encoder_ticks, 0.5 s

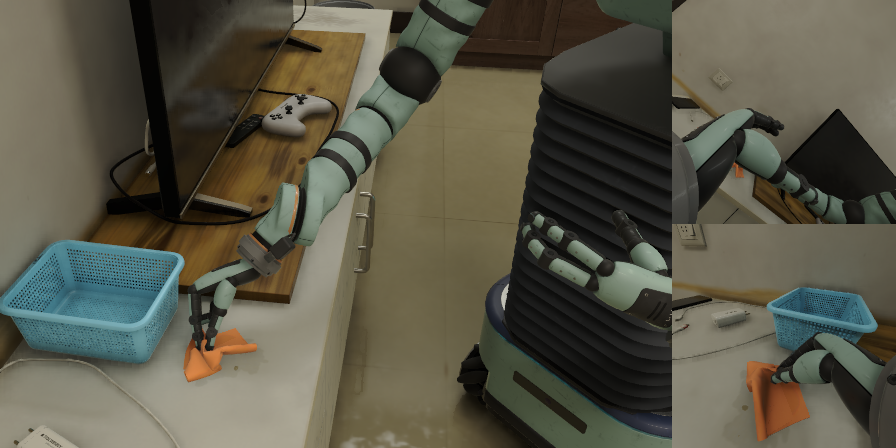R joints 41 24 -17 65 -7 -29 112, 680 -239 9, 47 47 -75, 72 -70 1, 0, tips 13 38 105, 13 48 107, 5 38 53. L joints 33 59 -44 109 -2 45 109, 446 91 279, -32 -93 17, -94 29 -16, 81, tips 13 10 103, 18 -89 104, 3 -89 105. Torso joints 24. Camera 928 348 614, -51 -65 -56, -79 61 1
2515,2320,1855,2790,1968,1719,3322,0,13,38,105,13,48,107,5,38,53,2418,2715,1552,3287,2026,2557,3285,81,13,10,103,18,-89,104,3,-89,105,24

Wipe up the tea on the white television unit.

2491,2406,1846,3018,2155,1510,3316,0,16,65,92,19,21,93,5,38,53,2418,2714,1551,3284,2025,2559,3284,81,13,10,103,18,-89,104,3,-89,105,25
